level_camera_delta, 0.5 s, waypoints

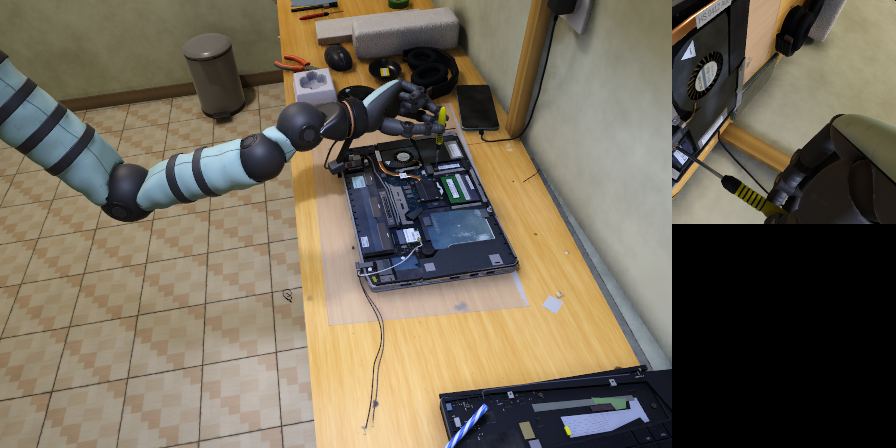R 133 490 681, 95 18 -26, 26 2 97, 4, tips 15 36 124, 21 55 125, 5 55 125, -12 43 56, -28 40 51. Base. Camera 610, -6 73 69, 100 8 0

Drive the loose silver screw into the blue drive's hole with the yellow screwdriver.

R498503503500545501496t506533484i498481491m500485492r500500501l500500500 B500500500
